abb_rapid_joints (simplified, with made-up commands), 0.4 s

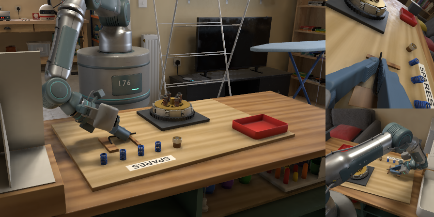R joints 36 74 67 46 76 22, 595 -203 31, 11 79 -61, 99 0 17, 4. Torso joints 249. Base. Camera 1463 -563 431, -82 47 -32, 49 87 1
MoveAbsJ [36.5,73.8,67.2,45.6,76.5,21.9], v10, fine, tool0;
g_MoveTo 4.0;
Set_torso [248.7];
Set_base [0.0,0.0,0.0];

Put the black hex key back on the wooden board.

MoveAbsJ [36.4,74.3,66.6,45.6,76.6,22.0], v10, fine, tool0;
g_MoveTo 19.0;
Set_base [0.0,0.1,0.0];
